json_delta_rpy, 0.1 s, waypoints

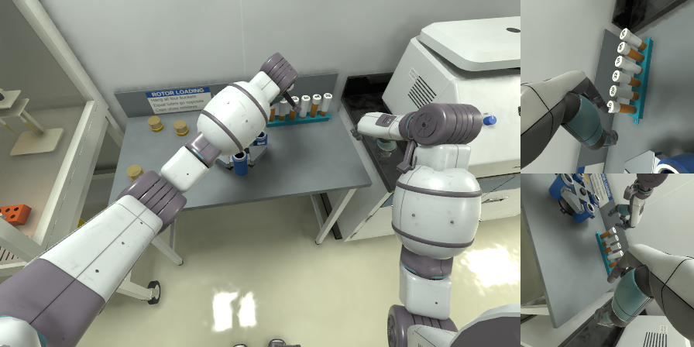R 591 -362 966, 27 -33 -90, 77 63 0, 40, tips 22 17 153, 22 99 154, 9 54 93. L 847 -84 924, 28 40 -87, -80 60 1, 25, tips 21 -26 153, 22 -88 155, 9 -54 92. Base. Camera 143 -5 1500, 56 -4 -83, -6 -100 0

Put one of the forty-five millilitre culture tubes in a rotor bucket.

{"right": {"position": {"x": -0.3, "y": 0.2, "z": 0.5}, "rotation": {"roll": 0.1, "pitch": -0.1, "yaw": 0.0}, "thumb": {"thumb_x": -0.1, "thumb_y": -0.5, "thumb_z": -0.8}, "index": {"index_x": 0.0, "index_y": 0.2, "index_z": 0.0}, "middle": {"middle_x": 0.0, "middle_y": 0.0, "middle_z": -0.5}}, "left": {"position": {"x": 45.9, "y": -15.7, "z": 1.1}, "rotation": {"roll": -0.1, "pitch": -1.0, "yaw": 3.5}, "grip": 0.23, "thumb": {"thumb_x": -0.2, "thumb_y": 2.7, "thumb_z": 0.2}, "index": {"index_x": -0.7, "index_y": -2.9, "index_z": 0.2}, "middle": {"middle_x": -0.1, "middle_y": -0.3, "middle_z": 0.6}}, "base": {"forward": 0.4, "left": 0.3, "turn_left": 0.0}}
